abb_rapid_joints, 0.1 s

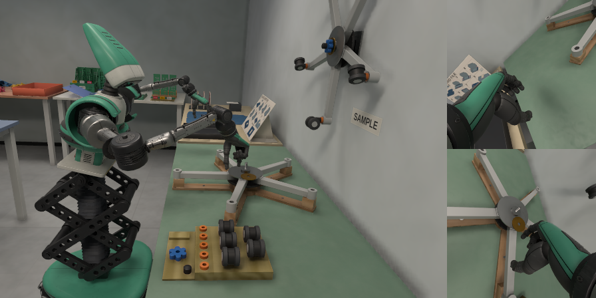R joints 91 57 -63 92 87 -76 -16, 594 -256 167, -1 -15 -99, 69 71 -11, 38, tips 15 11 124, 15 85 126, 7 44 74, -10 41 66, -21 39 60. L joints 94 97 -64 117 89 -68 16, 474 405 206, 0 0 -100, -100 9 0, 53, tips 15 -13 125, 21 -80 126, 4 -80 125, -13 -80 121, -28 -82 109. Torso joints 171. Base. Camera 451 -1355 590, 9 95 -31, 100 -7 6
T_ROB_R: MoveAbsJ [91.4,57.4,-63.3,91.7,86.6,-76.4,-15.7], vmax, fine, tool0;
T_ROB_R: g_MoveTo 38.2;
T_ROB_R: Set_thumb [15.2,11.4,124.3];
T_ROB_R: Set_index [15.2,85.2,125.7];
T_ROB_R: Set_middle [6.8,43.8,74.1];
T_ROB_R: Set_ring [-9.9,40.6,66.0];
T_ROB_R: Set_little [-21.4,38.7,59.9];
T_ROB_L: MoveAbsJ [93.5,97.3,-64.1,116.6,88.8,-68.5,16.3], vmax, fine, tool0;
T_ROB_L: g_MoveTo 52.5;
T_ROB_L: Set_thumb [15.1,-12.9,124.5];
T_ROB_L: Set_index [21.2,-80.4,125.8];
T_ROB_L: Set_middle [4.2,-80.4,125.5];
T_ROB_L: Set_ring [-12.9,-80.2,121.4];
T_ROB_L: Set_little [-27.8,-82.4,109.2];
Set_torso [170.6];
Set_base [0.0,0.0,0.0];

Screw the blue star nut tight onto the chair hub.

T_ROB_R: MoveAbsJ [88.2,67.6,-60.7,97.5,88.9,-74.4,-14.1], vmax, fine, tool0;
T_ROB_R: g_MoveTo 33.1;
T_ROB_R: Set_thumb [15.2,13.9,124.4];
T_ROB_R: Set_index [15.2,83.1,125.7];
T_ROB_R: Set_middle [6.9,43.9,74.3];
T_ROB_R: Set_ring [-9.9,40.9,66.0];
T_ROB_R: Set_little [-21.2,38.6,59.9];
T_ROB_L: Set_thumb [15.2,-12.9,124.5];
T_ROB_L: Set_index [21.2,-80.6,125.8];
T_ROB_L: Set_middle [4.3,-80.6,125.4];
T_ROB_L: Set_ring [-12.9,-80.4,121.4];
T_ROB_L: Set_little [-27.8,-82.6,109.2];
Set_base [0.1,0.0,0.0];
